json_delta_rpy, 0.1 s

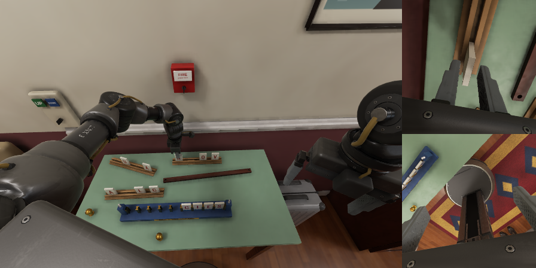R 362 -151 469, 0 0 -100, -18 -98 0, 110. L 609 336 76, 0 0 -100, -93 -37 0, 24. Head 20 45. Camera 146 28 788, 66 24 -71, 34 -94 0

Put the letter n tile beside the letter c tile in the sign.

{"left": {"position": {"x": -0.2, "y": 0.0, "z": -4.9}}}
